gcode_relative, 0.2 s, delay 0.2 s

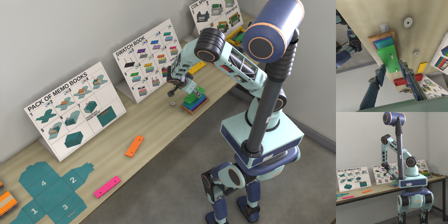R 405 119 89, 20 -53 -82, 94 35 0, 45. Base. Camera -588 758 1292, 59 -29 -76, -45 -89 -1

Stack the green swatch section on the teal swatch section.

G91 G1 X0.2 Y0.3 Z-6.3 A0.1 B-0.1 C-0.1 S34.0
